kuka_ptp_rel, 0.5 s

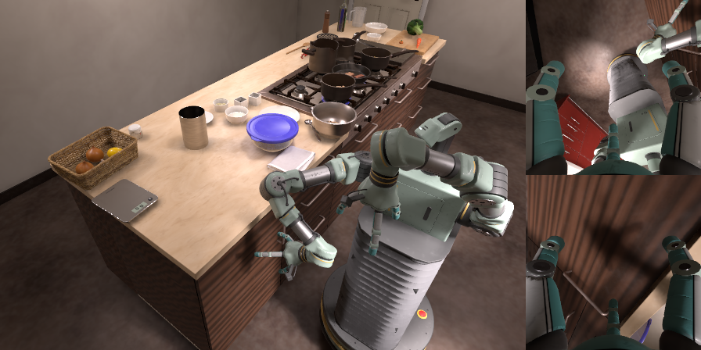R joints 97 34 -130 121 129 -145 -117, 405 -369 788, 7 -82 -57, -11 -57 81, 142, tips 0 -82 146, 71 41 147, -71 41 146. L joints 141 -7 -110 43 -93 143 -95, 451 -43 1219, 0 0 -100, 0 -100 0, 142, tips 0 82 147, 71 -41 147, -71 -41 147. Torso joints 239. Camera 1083 105 1876, -61 -47 -64, -61 79 0

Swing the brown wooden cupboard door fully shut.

END
